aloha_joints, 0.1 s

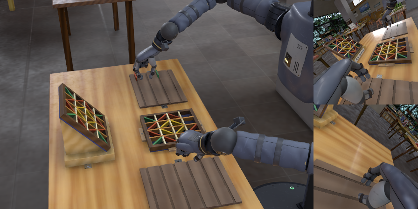R joints 104 68 -120 101 58 -49 61, 575 -395 65, 0 1 -100, 98 -22 0, 24, tips 15 27 124, 24 66 125, 6 67 125, -10 40 66, -21 39 59. L joints 58 61 -63 97 112 -48 -33, 541 203 93, -1 -34 -94, -58 77 -27, 24, tips 15 -27 124, 24 -66 125, 6 -66 126, -10 -40 66, -21 -39 60. Torso joints 630. Base. Camera 832 1222 929, -16 -84 -53, -98 20 -3
[1.013, 1.073, -1.092, 1.701, 1.948, -0.831, -0.571, 0.25, 0.015, -0.027, 0.124, 0.024, -0.066, 0.125, 0.006, -0.066, 0.126, -0.010, -0.040, 0.066, -0.021, -0.039, 0.060, 1.817, 1.189, -2.099, 1.768, 1.019, -0.852, 1.072, 0.25, 0.015, 0.027, 0.124, 0.024, 0.066, 0.125, 0.006, 0.067, 0.125, -0.010, 0.040, 0.066, -0.021, 0.039, 0.059, 0.630, 0.000, 0.000, 0.000]

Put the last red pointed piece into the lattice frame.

[1.014, 1.073, -1.093, 1.701, 1.947, -0.830, -0.570, 0.25, 0.015, -0.028, 0.124, 0.024, -0.066, 0.125, 0.006, -0.066, 0.126, -0.010, -0.040, 0.066, -0.021, -0.039, 0.060, 1.842, 1.211, -2.142, 1.607, 1.214, -0.717, 0.758, 0.25, 0.015, 0.027, 0.124, 0.024, 0.066, 0.125, 0.006, 0.067, 0.125, -0.010, 0.040, 0.065, -0.021, 0.039, 0.059, 0.630, 0.000, 0.000, 0.000]
